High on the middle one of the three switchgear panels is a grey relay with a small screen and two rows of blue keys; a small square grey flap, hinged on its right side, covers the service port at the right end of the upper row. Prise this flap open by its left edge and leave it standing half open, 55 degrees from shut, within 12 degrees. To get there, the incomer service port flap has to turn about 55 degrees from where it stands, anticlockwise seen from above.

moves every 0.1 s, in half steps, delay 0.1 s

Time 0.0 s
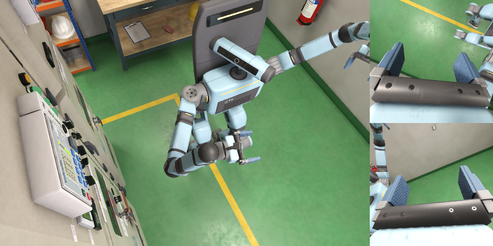C562 R573725349598507519518510402094e494814357 L690712427479590462441520579094e724736517

hold
R500496500 L500496500
R500486500e500486500 L500486500e500486500
R500474500e500472500 L500472500e502472501
R499460502e500462500 L500462500e500460500
R499452502e502452499 L499452502e497456497
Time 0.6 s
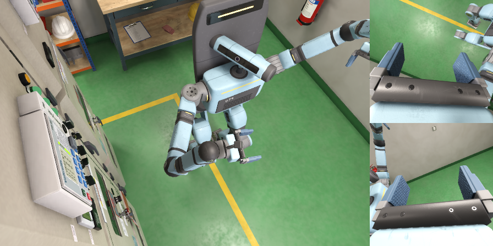C562 R573720348598507519518510402094e494811357 L690707427479590462441520579094e724733517

R500450500e502450499 L500448500e495456497
R500458500e500458500 L500458500e499460498
R500462500e500462500 L500464500e502462501
R501462498e500462500 L500464500e502460501
R500458500e500458500 L500458500e500458500
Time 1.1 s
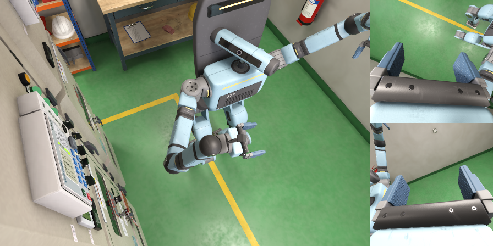C562 R573708349598507519518510402094e495799356 L690695427479590462441520579094e723721517

R500460500e500460500 L500458500e500458500
R500460500e500460500 L500460500e500458500
R500460500e500460500 L500462500e500460500
R500460500e500460500 L500460500e500460500
R500460500e498460499 L500460500e500460500
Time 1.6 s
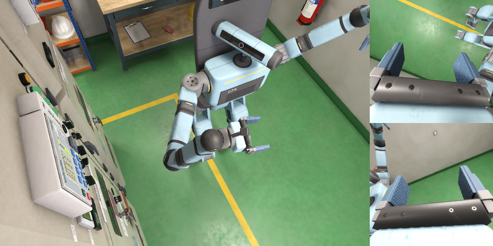C562 R573696349598507519518510402094e495787356 L690684427479590462441520579094e723709517

R500466500e498464501 L500466500e501462502
R500476500e496476501 L500478500e505470505
L500490500e505486503
hold
hold
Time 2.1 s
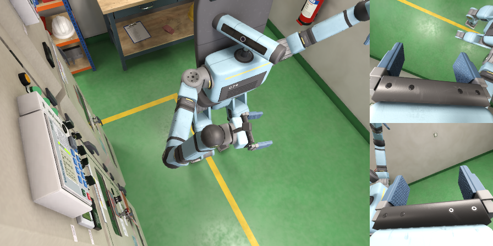C562 R573690349598507519518510402094e494780357 L690677428479590462441520579094e724701517

hold
hold
hold
R497494503501498498500
R491482510503494495500
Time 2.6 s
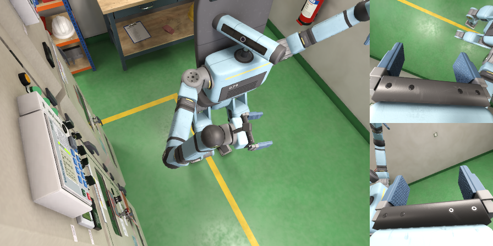C562 R573690349598507519518510402094e494780357 L690677428479590462441520579094e724701517

R481466518506490491500
R469448529510484486500
R456432540513478481500
R439418550514470477500e516476496
R421408558515464473500e518474496
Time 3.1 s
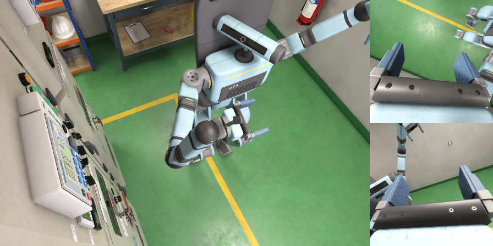C562 R564677356594492534535515407094e497777356 L690677427479590462441520579094e724701517

R403400563518458472500e524470494
R381400566518448470500e530466496
R360402568516440469500e528462497
R338408565516434469500e532460498
R317420559512426470500e537458500
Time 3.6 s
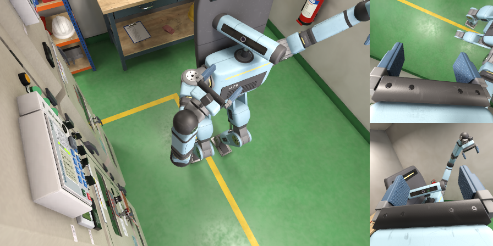C562 R532650374562462568577513437094e503768355 L691677427479590462441520579094e724701517

R303436547506420469500e543452501
R297454531502416469500e543450503
R302474514496412468500e550446505
R314488492491410464500e561440510
R337502467487410463500e571434515
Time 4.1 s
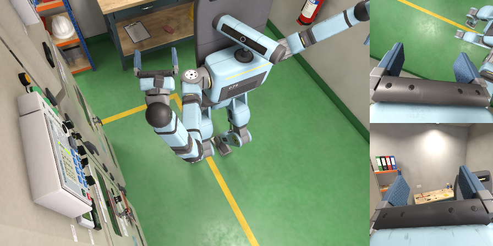C562 R478637384485453587599487510094e514754355 L690677428479590462441520579094e724701517

R360512442485410465500e571432521
R387516420483410469500e568434524
R414518403481412472500e565434530
R444516392480416474500e562436533
R471512385479418478500e561442537
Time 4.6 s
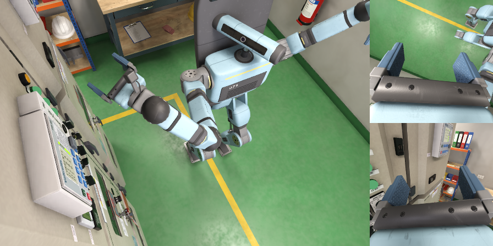C562 R445640364415480548552472581094e531737361 L690677428479590462441520579094e724701517

R497504385480424482500e554446537
R520498394479432486500e548452536
R534494403478438488500e543456534
R541490416482446489500e537462533
R543486431484454492500e532466529
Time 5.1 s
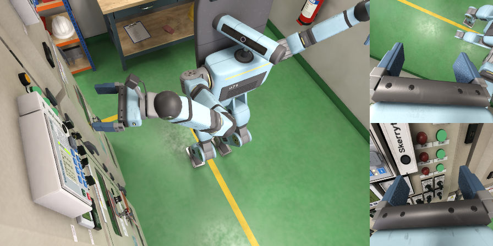C562 R448641335401498488488488599094e544723370 L691677427479590462441520579094e724701517

R541486447486462492500e526472526
R537488460489470495500e520480520
R528490472493478496500
R515494483496488499500
R504498493498496499500
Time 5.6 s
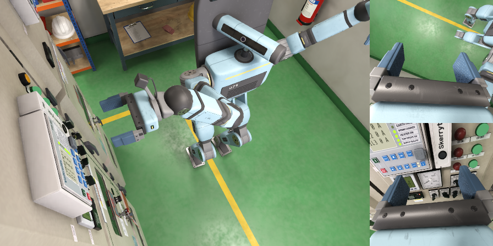C562 R457637323408500460460500592094e550716376 L691677428479590462441520579094e724701517

hold
hold
hold
R501500502
hold
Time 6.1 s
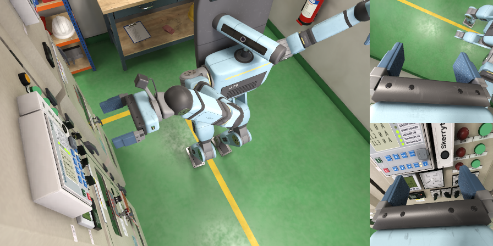C562 R458637323409500459459500591094e551716377 L690677428479590462441520579094e724701517

R488496497
R470492490500498500500
R449490482
R437488479500498500500
R437490481
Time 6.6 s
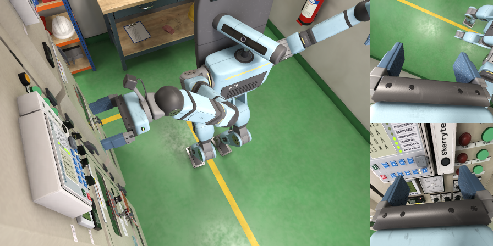C562 R450635320409500459459500591094e545713376 L691677428479590462441520579094e724701517

R448496484
R464498486
R478498490
R485498494
R492500498
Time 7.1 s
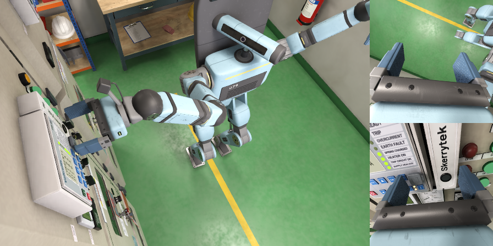C562 R438634316409500458458500591094e533710376 L690677427479590462441520579094e724701517

R493500502
R495500505
R496498507
R497498512
R494496515
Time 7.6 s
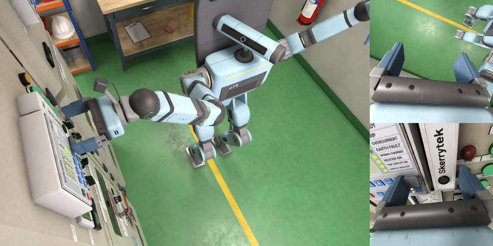C562 R437634317409500458458500591094e532709376 L690677427479590462441520579094e724701517

R492494523
R492494531
R493492535
R496492540
R499492543
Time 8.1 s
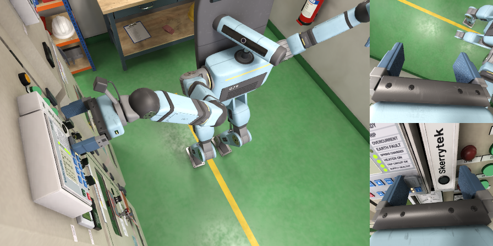C562 R437634317410500457457500590094e533709377 L691678425479590462441519579094e724701517

R503494544
R506498539
R499500527
R493500511
R494504498
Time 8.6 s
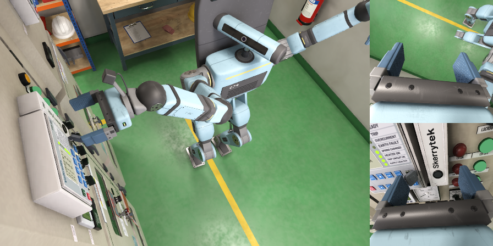C562 R441634322410500457457500590094e537709377 L691677428479590462441520579094e724701517

R499504498
R507502498
R517500498
R519500499
R511500499
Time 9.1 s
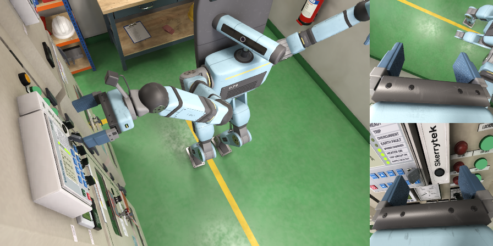C562 R443634321409500458458500591094e539710377 L690677428479590462441520579094e724701517

hold
hold
hold
hold
R530504512
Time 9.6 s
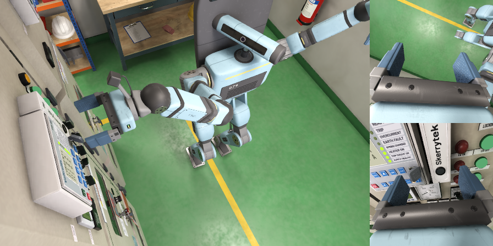C562 R443634321409500458458500591094e540711377 L690677428479590462441520579094e724701517

R559508526
R582510534
R587512538
R578512535
R559510528
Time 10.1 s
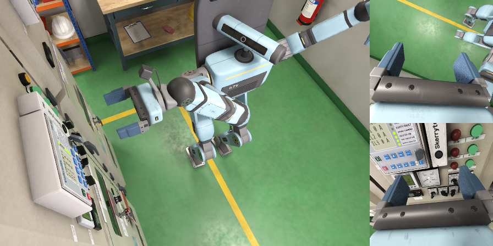C562 R462637329409500458458500591094e555715379 L691677427479590462441520579094e724701517

R529506516
hold
hold
hold
hold
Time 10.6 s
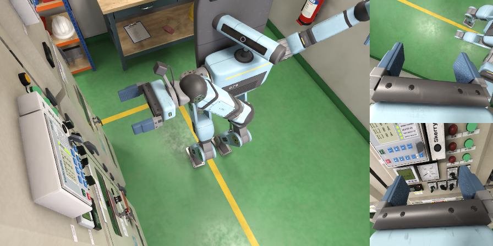C562 R467638332409500458458500591094e562718381 L690677427479590462441520579094e724701517

R502498501
hold
hold
hold
hold
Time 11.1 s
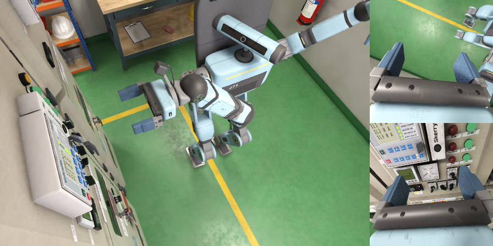C562 R468638332409500458458500591094e562718381 L690677428479590462441520579094e724701517

hold
hold
hold
hold
hold
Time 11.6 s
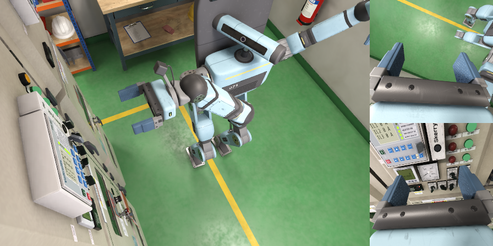C562 R468638332409500458458500591094e562718381 L690677428479590462441520579094e724701517

hold
hold
hold
hold
hold
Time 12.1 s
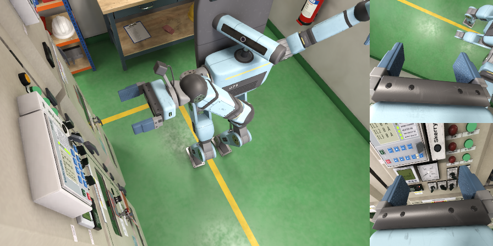C562 R468638332409500458458500591094e562718381 L690677427479590462441520579094e724701517

done
